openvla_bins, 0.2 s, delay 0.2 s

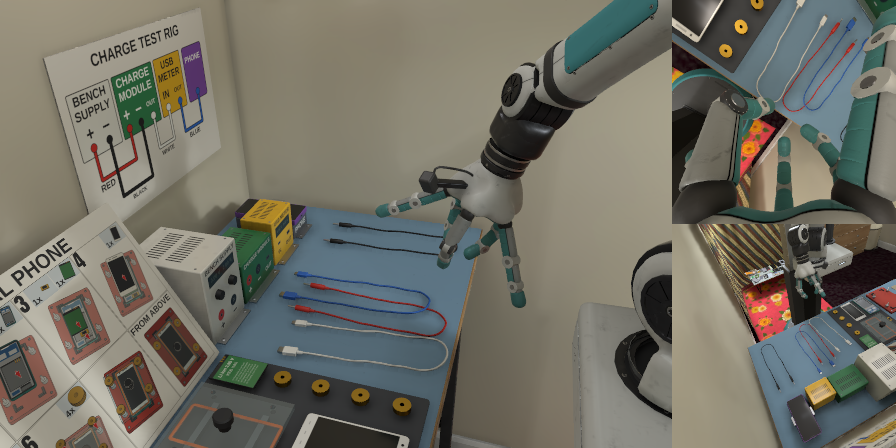R 172 39 829, -29 76 58, 55 -36 75, 45, tips 0 -31 146, 113 -37 129, 18 25 146, -18 25 146, -113 -37 129. Base. Camera 647, -4 -87 -50

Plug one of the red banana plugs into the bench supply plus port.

105 126 143 116 160 158 65 128 134 126 128 128 128 125 123 126 131 123 126 128 128 128 128 128 128
